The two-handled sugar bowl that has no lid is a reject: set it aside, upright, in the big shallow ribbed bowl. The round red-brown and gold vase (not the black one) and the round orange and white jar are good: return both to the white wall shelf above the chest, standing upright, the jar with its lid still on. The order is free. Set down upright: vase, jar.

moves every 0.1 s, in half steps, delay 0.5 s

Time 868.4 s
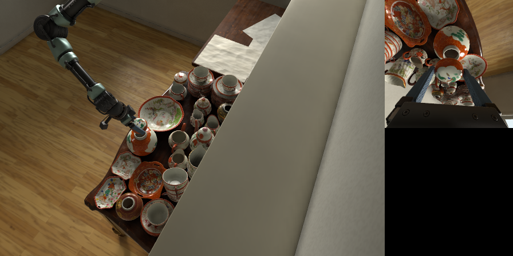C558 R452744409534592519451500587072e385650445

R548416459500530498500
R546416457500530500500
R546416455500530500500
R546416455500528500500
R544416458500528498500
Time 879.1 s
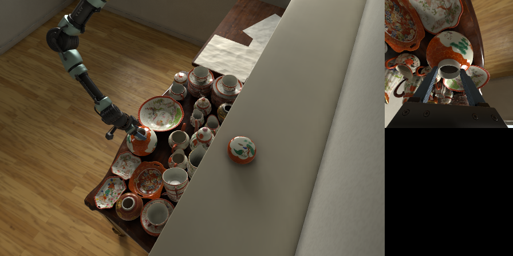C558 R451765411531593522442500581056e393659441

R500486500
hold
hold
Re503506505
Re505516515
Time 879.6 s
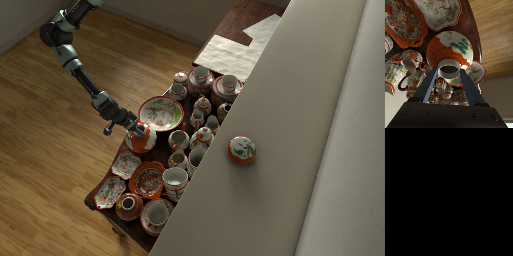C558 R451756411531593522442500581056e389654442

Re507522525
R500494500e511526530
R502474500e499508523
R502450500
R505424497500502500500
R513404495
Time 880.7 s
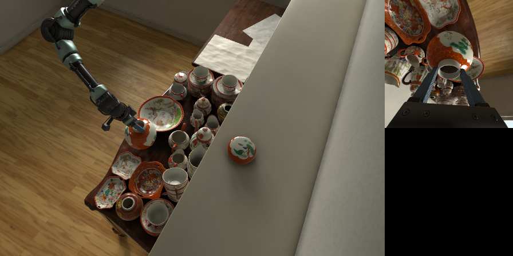C558 R452745410531593522442500582056e387654448

R562412485
R562412485500504498500
R560412483500504498500
R557410482500504498500
R555408482500506498500
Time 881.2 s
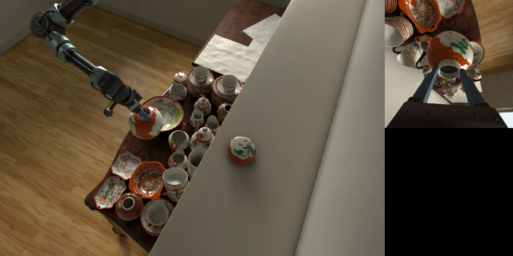C558 R462718407531592522444500583056e385648442

R555406482500508498500
R554406484500508498500
R550406483500508500500
R548404484500508498500e541446444
R548402484498510498500e540438448
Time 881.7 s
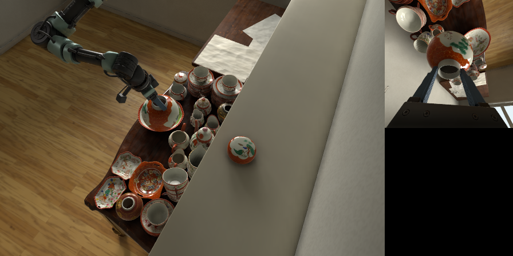C558 R479693403532592520447500585056e392644424

R543402483498510498500e543434454
R541400483500510498500e543434460
R537398484500512498500e538434469
R535398484500514498500e538430476
R534398485500514498500
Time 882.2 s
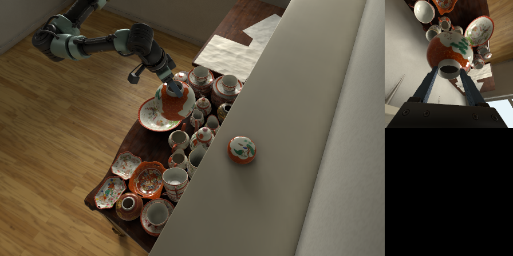C558 R492670398533593519453499588056e404633407

R530398485500516498500
R529396484498516498500
R540404479498518500500
R555414472500520498500e575454488
R574434464500520498500e580460493
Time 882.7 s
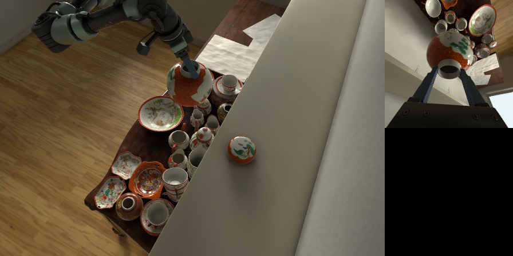C558 R505639393536592514464500593056e416613396

R587458459500520498500e580452501
R593476456500520498500e583462505
R595490455500518498500e588474508
R596500453498518500500e593482513
R596504453498518500500e597482522
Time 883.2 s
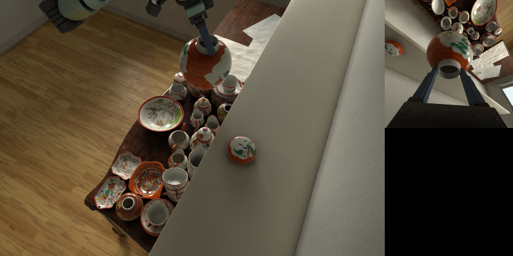C558 R516613388537593507480500598056e431596392

R593508456498516498500e598490526
R581514460498514498500
R557530471500510498500
R529544484498506500500
R508540490498504500500
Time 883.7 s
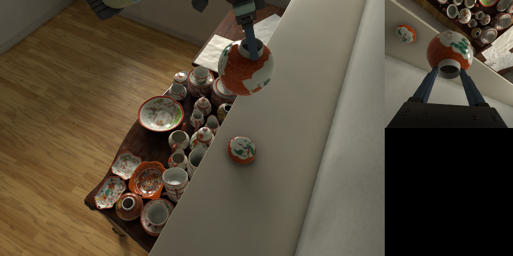C558 R542607375538593501498499600056e456587394

R500528498
R498512498
R498502500
hold
hold
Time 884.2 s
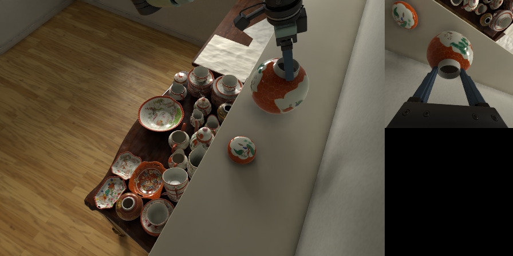C558 R561614366538592496510500600056e476588399

R498496500500500500500
hold
hold
hold
R500500500500500500519
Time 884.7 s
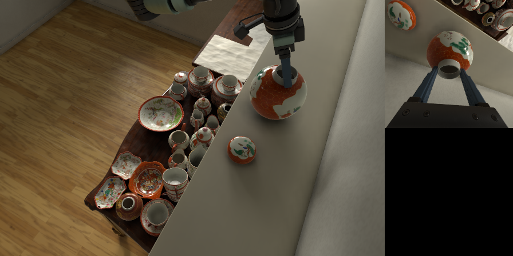C558 R561618366538592496511500599056e475590398

hold
hold
hold
hold
hold
R488480503
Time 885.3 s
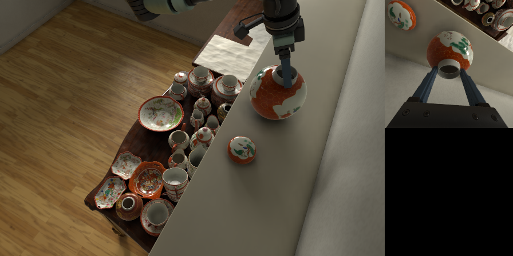C558 R561618366538592496511500599064e475590398

R478460501500500500505
R469452490500500498500
R460456476499500496500
R453472451501500494500
R446490428500502492500
R441500416500502490500
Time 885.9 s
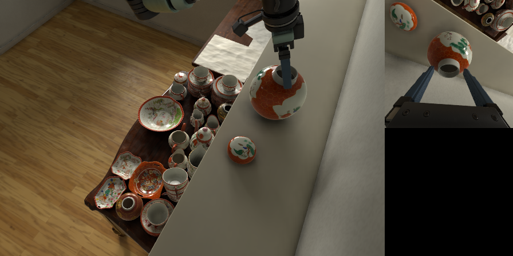C558 R560615366538592496511500599075e475589398

R443506414497502488500e466504487
R445522418497502488500e465512487
R451538425497502486500
R466562438499504486500
R482582453499504486500
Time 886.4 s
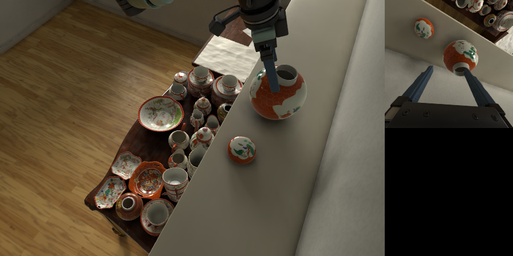C558 R547607353543590495511500599080e468586397

R496592472497502488500
R504592489497502488500
R507570496498502492500e467556497
R506546501499502496500e481530498
R502522502500500498500e490514500
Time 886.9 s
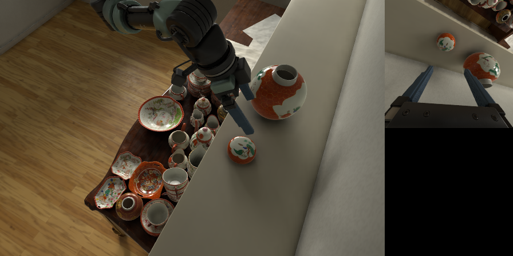C558 R534618333554584493514500599080e458593392

R500508500
hold
hold
R508512498
R516526497
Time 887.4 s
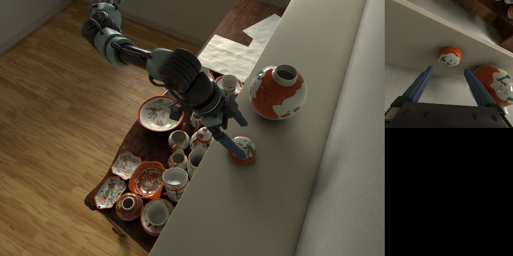C558 R535637331560579490515500599080e448610389

R514538497
R506544499
R500536500
R498524500
R500510500
R500504500
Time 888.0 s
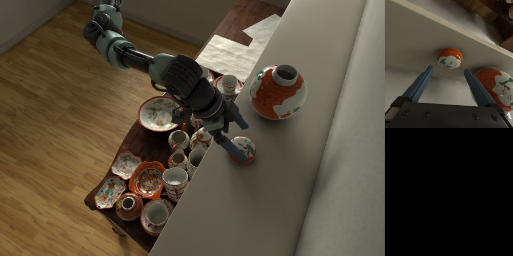C558 R536640330561579491515500599080e450612390

hold
R500500500500500500479
hold
hold
hold
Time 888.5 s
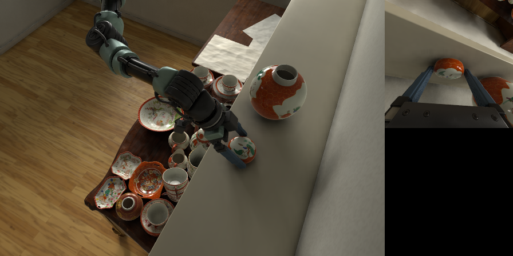C558 R537649330561579491515500599080e449617390

R500496500
R500476500500502500500
R500452500
R500426500e510452498
R500406500500502500500e515436501
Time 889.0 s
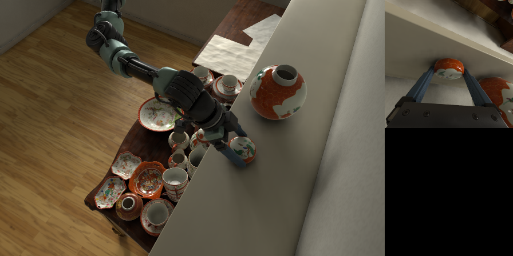C558 R537649330561579491515500599072e449617390

R500398500
R500398502500502500500
R506400509500504500500
R514412519
R527434539500502500500
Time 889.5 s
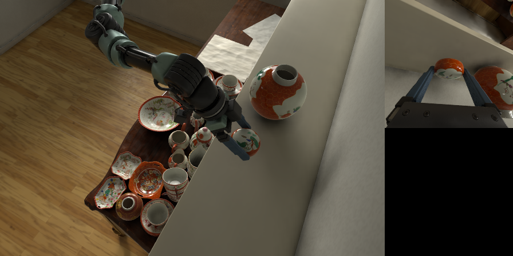C558 R537636330560579490516500599072e450611390

R539458559500502500500e495486503
R551480575500502498500e485498497
R555496582500502500500
R557502584500502500500
R557502584502502500500
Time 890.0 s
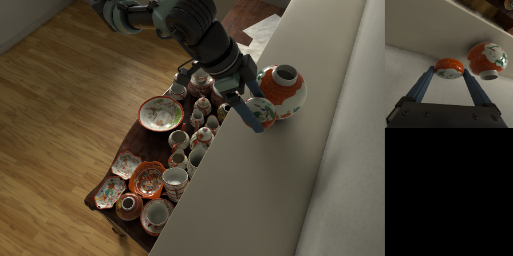C558 R539610333560579488519500598072e458594392

R549504573502502500500e513496503
R539508559
R522516534
R509524514
R503518503
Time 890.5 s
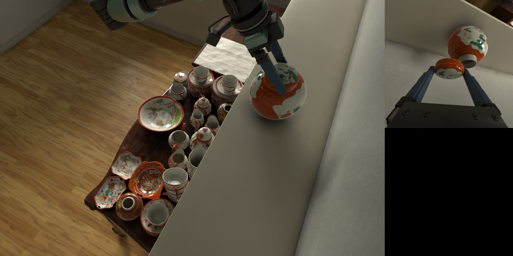C558 R554606355560579487521501598072e457593392

R500506500
hold
hold
hold
R498504498
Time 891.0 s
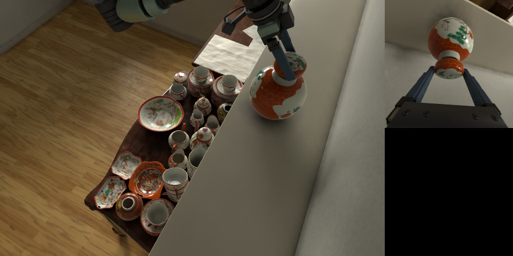C558 R562610366560579487522500598072e459594392

R498508498
R498510498
R498510498
R500510500
R500508500
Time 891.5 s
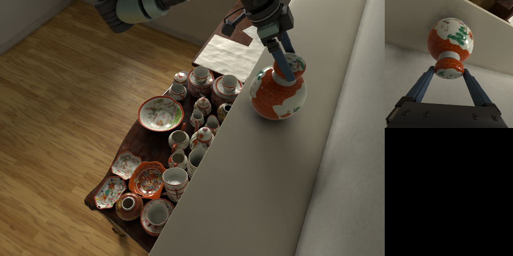C558 R562610366560579487522500598072e459595392

R500508500
R500510500
R498510500
R498510500
R500510500
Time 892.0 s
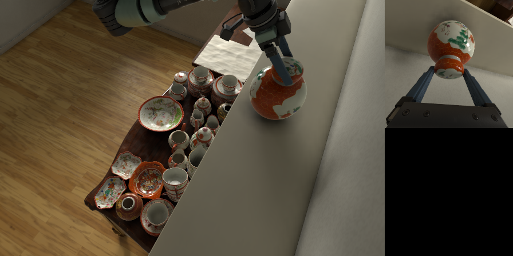C558 R561613365560579487522500598072e458597392

R500508500
R500508500
R500508500
R498506500
hold
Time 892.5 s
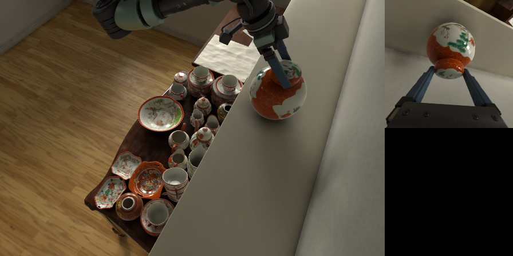C558 R561616365560579487522500598072e458598391

hold
R500500500500500500500
hold
hold
hold
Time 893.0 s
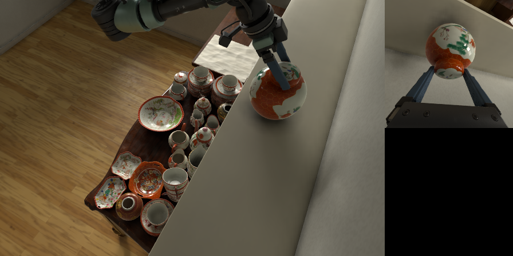C558 R561617366561578487522500598072e457600391

R500500500500500500510
hold
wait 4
R482488504500502502500
R459478507
R433478512500506500500
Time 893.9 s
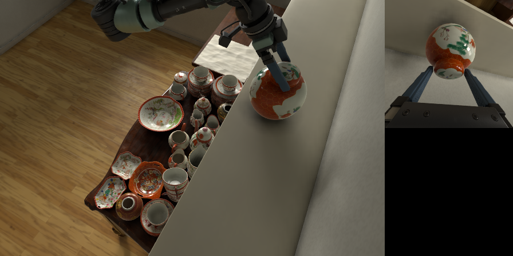C558 R561617365561578487522500598080e457600391

R413486515500512500500e420500497
R401502515500516502500e410506501
R397514514500518502500e409510507
R398522512500520502500e407516514
R400530509502520502489e412520519
R405542504503522503500
